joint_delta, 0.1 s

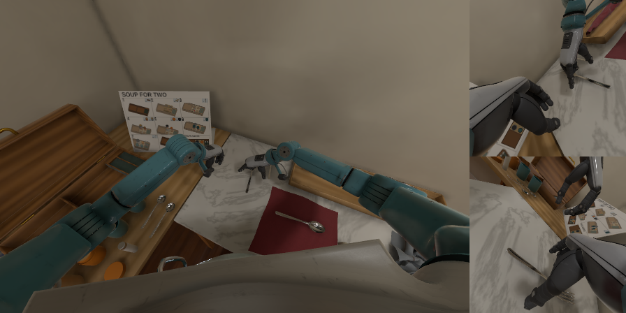R joints 39 34 -59 78 77 -44 -43, 467 -134 877, 3 6 -100, 40 91 6, 70, tips 15 -11 123, 15 105 124, 6 44 74. L joints 39 19 -54 95 31 -66 15, 473 23 962, 0 0 -100, -77 64 0, 28, tips 15 -25 124, 21 -68 125, 4 -68 125. Torso joints 444. Base. Camera 104 -9 1493, 60 -8 -79, -13 -99 0

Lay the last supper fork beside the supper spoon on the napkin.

R503497498495495498502496t500503501i500497501m500499501 L500500500500500500500499i500500500m500500500 B500500500
